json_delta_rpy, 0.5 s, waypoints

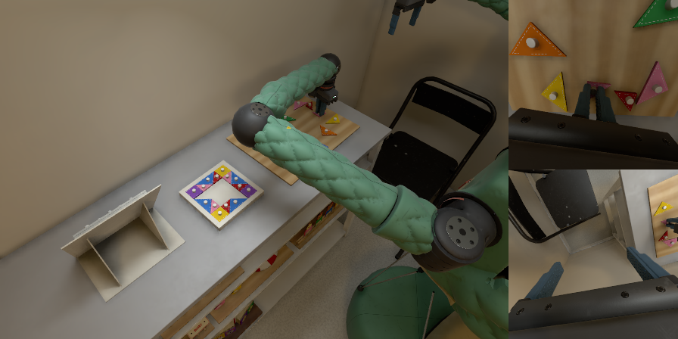R 698 -326 306, 0 0 -100, 0 100 0, 110. L 743 -4 27, 0 0 -100, 100 0 0, 11. Camera 5 847 912, 54 -38 -75, -58 -81 -1

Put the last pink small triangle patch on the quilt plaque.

{"right": {"position": {"x": 0.0, "y": -0.1, "z": 0.0}, "rotation": {"roll": -0.1, "pitch": -0.1, "yaw": 0.0}}, "left": {"position": {"x": -0.7, "y": 1.6, "z": -1.1}, "grip": 0.08}}
